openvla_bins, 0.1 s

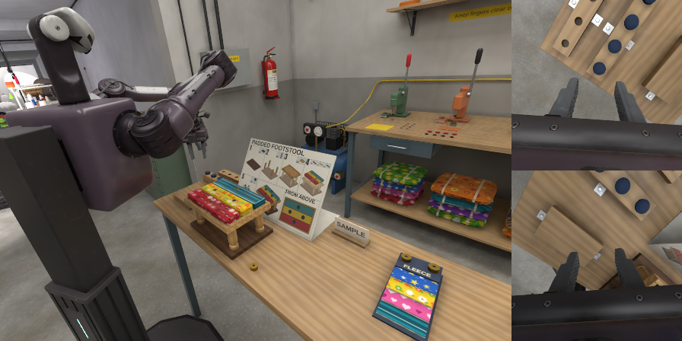R -259 -66 1135, 11 91 40, 99 -8 -9, 46. L -277 -127 1297, 29 90 33, -31 42 -85, 46. Base. Camera 589, -10 -91 -41

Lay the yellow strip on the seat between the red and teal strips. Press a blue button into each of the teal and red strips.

128 128 128 128 128 128 106 128 128 128 128 128 128 107 131 130 129
